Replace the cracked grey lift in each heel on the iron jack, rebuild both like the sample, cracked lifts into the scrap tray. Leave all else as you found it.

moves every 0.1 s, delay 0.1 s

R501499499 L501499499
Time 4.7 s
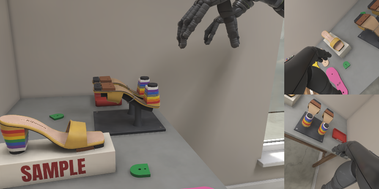C516 R582514496500600500400500501096t515488623i521606624m504606625r487607622l472604602e669474544 L538509388500600500600500499096t515512623i521394624m504394625r487393622l472396602e597497326

hold
Ri501500500r500489501l500498501
Ri502500500m501500500r500458494l502476507
Ri502500500m502500500r502437467l506446496
Rm502500500r503451448l507440468
Rl505463455
Rl501490466
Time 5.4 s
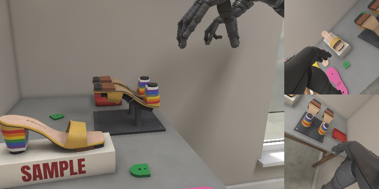C516 R582514496500600500400500501096t515488623i523605624m506606625r490540580l478541585e669474544 L538509388500600500600500499096t515512623i521394624m504394625r487393622l472396602e597497326

Rl500500486
Rr500500495l500501494
L508499495
Rr500500498 L518499489
Rr500500499 L531499481
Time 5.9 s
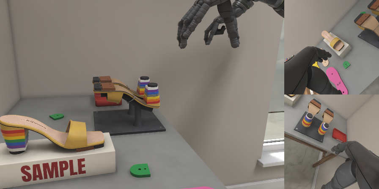C516 R582514496500600500400500501096t515488623i523606624m506606625r490540567l479539560e669474544 L539509388500600500600500499096t515512623i521394624m504394625r487393622l472396602e598497325

L542498474
L548498470e526498463
L550499470e531495461
L550499470e533496465
L550500470e538496464
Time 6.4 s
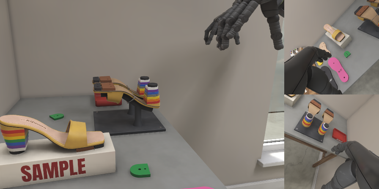C516 R582514496500600500400500501096t515488623i523606624m506606625r490540566l479539560e669474544 L562509374499600500600501499096t515512623i521394624m504394625r487393622l472396602e612497306

L550499470e541497465
L551498470e541500469
L550499471
L547499472
L540500476
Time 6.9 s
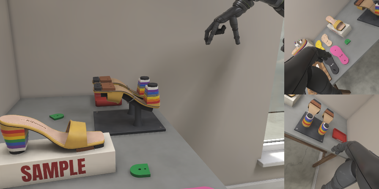C516 R582514496500600500400500501096t515488623i523606624m506606625r490540566l479539560e669474544 L585509361499600500600501499096t515512623i521394624m504394625r487393622l472396602e629498293

L530499482
R500499500 L518499489
L507499496
hold
hold
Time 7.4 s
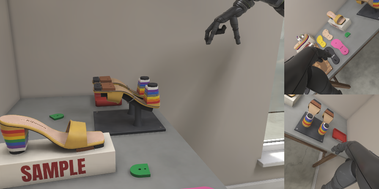C516 R582514496500600500400500501096t515488623i523606624m506606625r490540566l479539560e669474544 L599509353500600500600500499096t515512623i521394624m504394625r487393622l472396602e641501286

hold
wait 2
L500499499
hold
L500499500
hold
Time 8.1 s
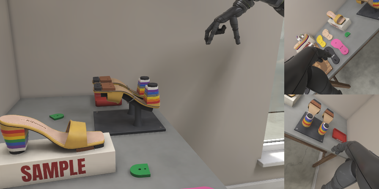C516 R582514496500600500400500501096t515488623i523606624m506606625r490540566l479539560e669474544 L599509353500600500600500499096t515512623i521394624m504394625r487393622l472396602e640501287

L500499500
hold
R500499501
R501499502500501500500
R502499505
R503498507500502501500
R504498510499503501500e509505502
R506498512499504501500e512505502
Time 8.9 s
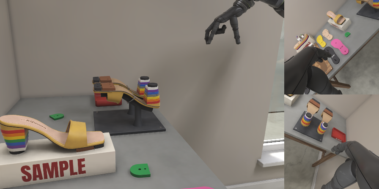C516 R583514497500600500400500503096t515488623i523606624m506606625r490540566l479539560e670476545 L599509352500600500600500499096t515512623i521394624m504394625r487393622l472396602e640501287

R507498513499504501500e512506502
R507498514499504501500e512509504
R508499516498504500500e513510504
R509499516498505500500e514512505
R510500516498505501500e514514505
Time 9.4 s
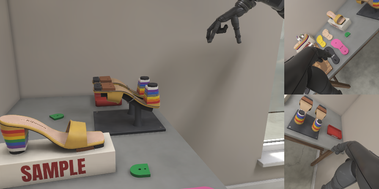C516 R587513505498600496401498511096t515488623i523606624m506606625r490540566l479539560e678481547 L599509353500600500600500499096t515512623i521394624m504394625r487393622l472396602e640501287

R510501515498505501500e513516505
R510502515497504501500e513517505
R510503514496504500500e511519505
R509504512496503500500e509520506
R508506510496503500500e508522506
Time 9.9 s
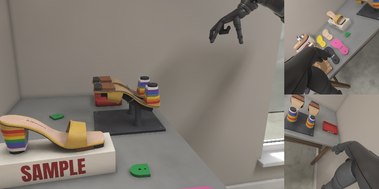C516 R592514513496599491402498519096t515488623i523606624m506606625r490540566l479539560e684491550 L599509353500600500600500499096t515512623i521394624m504394625r487393622l472396602e640501287

R507506507497502500500e505522506
R507507505497501499500e503523506
R505506503497500500500e500522505
R504507500497499500500e497523505
R503507498497499499500e494522505
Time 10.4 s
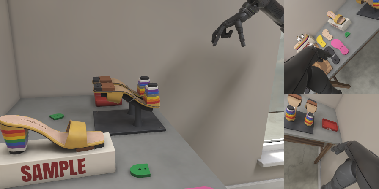C516 R595518516495599484402498521096t515488623i523606624m506606625r490540566l479539560e685503553 L599509353500600500600500499096t515512623i521394624m504394625r487393622l472396602e640501287

R501506496497498499500e492521505
R500505494498497499500e489518504
R499504492499496499500e487516504
R499503491500496499500e485513503
R498501490501496500500e485511503
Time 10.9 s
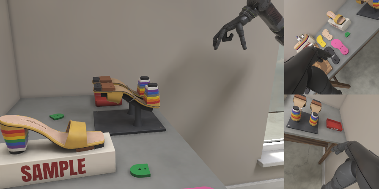C516 R596521513497598480401501516096t515488623i523606624m506606625r490540566l479539560e680512555 L599509353500600500600500499096t515512623i521394624m504394625r487393622l472396602e640501287

R498501490502496500500e484508502
R498499490502496500500e484506502
R498499491503496499500e485503502
R498498491504496499500e485500502
R498497491504496500500e487499500
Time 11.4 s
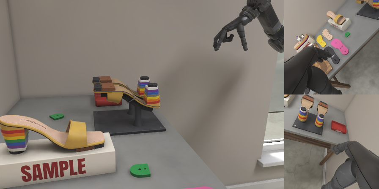C516 R596521509499599483400501510096t515488623i523606624m506606625r490540566l479539560e674514555 L599509353500600500600500499096t515512623i521394624m504394625r487393622l472396602e640501287

R499496492504497500500
R500496493504497500500
R499496494505497500500
R499496495505498500500
R500496496504498500500e492495499
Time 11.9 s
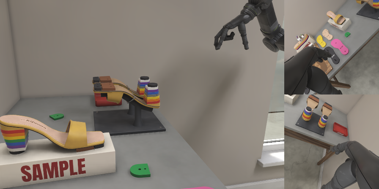C516 R595519505500600492400500503096t515488623i523606624m506606625r490540566l479539560e666513555 L599509353500600500600500499096t515512623i521394624m504394625r487393622l472396602e640501287

R500496497504499500500e494496499
R501496497503499500500e494496499
R500497498503499500500e494498499
R500497499503499500500e496498499
R500498499e497498499
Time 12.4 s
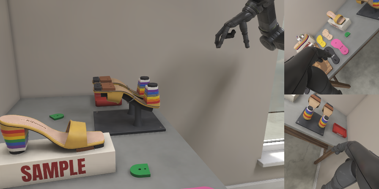C516 R595518504500600498400500501096t515488623i523606624m506606625r490540566l479539560e663512555 L599509353500600500600500499096t515512623i521394624m504394625r487393622l472396602e641501287

Re498497499
Re499499499
Re500498499
Re500499499
Re500499499
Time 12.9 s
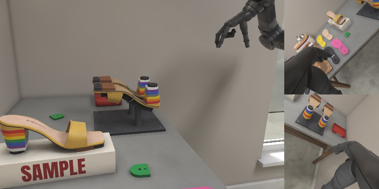C516 R595518504500600500400500501096t515488623i523606624m506606625r490540566l479539560e663511555 L599509353500600500600500499096t515512623i521394624m504394625r487393622l472396602e641501286

Re500498499
hold
hold
B502499502
B510495509
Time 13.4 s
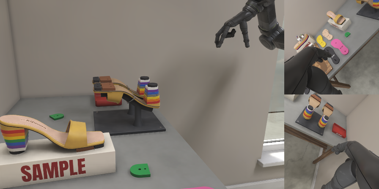C516 R595517504500600499400500501096t515488623i523606624m506606625r490540566l479539560e662511555 L599509353500600500600500499096t515512623i521394624m504394625r487393622l472396602e641501287

B522489521
B535484532
R493503503500500499500 B546479542
R495502502 B553476548
B557474553
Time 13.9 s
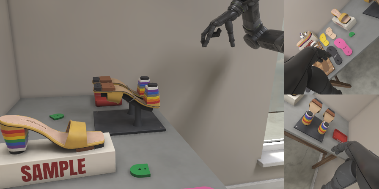C516 R571518502500600500400500491096t515488623i523606624m506606625r490540566l479539560e626511560 L590509352500600500600500509096t515512623i521394624m504394625r487393622l472396602e637501291

B559474554
B558475553
B554477549
B547479544
B536483534
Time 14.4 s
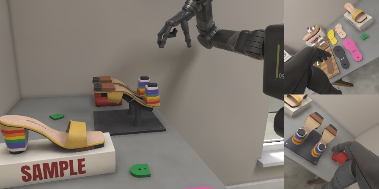C516 R526518492500600500404500472096t515488623i523606624m506606625r490540566l479539560e572511560 L573509348500600500596500528096t515512623i521394624m504394625r487393622l472396602e633501297

B525488523
B512494511
hold
hold
hold
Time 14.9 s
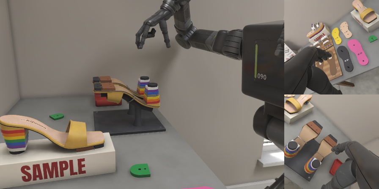C516 R514518487500600500406500467096t515488623i523606624m506606625r490540566l479539560e559511558 L569509346500600500594500533096t515512623i521394624m504394625r487393622l472396602e632501299

hold
hold
hold
hold
hold
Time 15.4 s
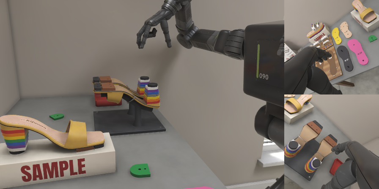C516 R514518487500600500406500467096t515488623i523606624m506606625r490540566l479539560e560511558 L569509346500600500594500533096t515512623i521394624m504394625r487393622l472396602e631501299

R497504498500509500500t500504501i500493501m500496500
R494511497500518500500t500509501i500488501m500491500
R490517496500527501500t500511501i500486501m500488500
R488519496501532501500t500513500i501488500m500488500
R488520495501535501500t500512500i501489500m500488500
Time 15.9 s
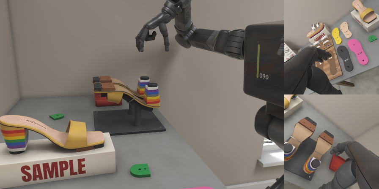C516 R511523486499600500400499494080t515498624i523591626m506596625r490540566l479539560e553510555 L569509346500600500594500533096t515512623i521394624m504394625r487393622l472396602e631501299

R488520495500535501500t500512500i500489500m500488500
R489520495500532500500t500513500i500489500m500488500e475491481 Le501500500
R491518496500529500500t500512500i500488500m500488500e482480483 Le501500500
R492516496500528501500t500510500i500488500m500488500e487471483
R492518497500531501500t500509500i500487500m500488500e487467480
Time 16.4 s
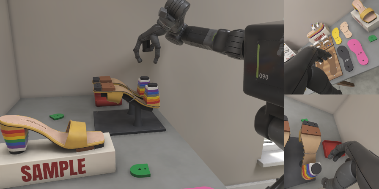C516 R506533484499600501413499549042t515518624i524573626m506576625r490540566l479539560e542502545 L569509346500600500594500533096t515512623i521394624m504394625r487393622l472396602e631501299

R492518498501530501500t500509500i500494500m500488500e487469479
R494515499501524500500t500510500i500494500m500495500e488479480
R497510499500515500500t500504500m500495500e492490488
R499505500500507500500t500504500e496496494
Rt500503499i499497499m500497499
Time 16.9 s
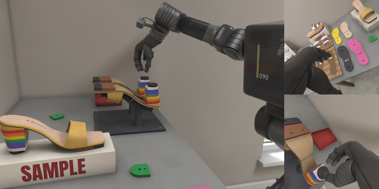C516 R503540483499600502439498579019t515529625i524562626m506564626r490540566l479539560e537493538 L569509346500600500594500533096t515512623i521394624m504394625r487393622l472396602e631501299

Rt501513496i499494497m500494497r500501498l500500498
Rt500501500i500500499m500499500r500501500l501500500
Rt500506498i500498499m500497499r500500499l500500499
Rt501511496i499495499m500495498r500500497l501500498
R501499500t499497501i500503501m500502501r500500501l500500501
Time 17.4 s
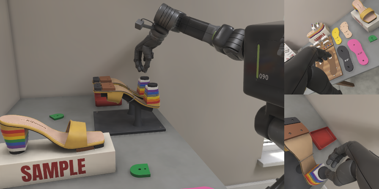C516 R502541483499600502440497580006t516537622i523558624m506558624r490540565l479539559e537493538 L569509346500600500594500533096t515512623i521394624m504394625r487393622l472396602e631501299

Rt499492503l500500501
hold
hold
R503504498
R505509497e499497498
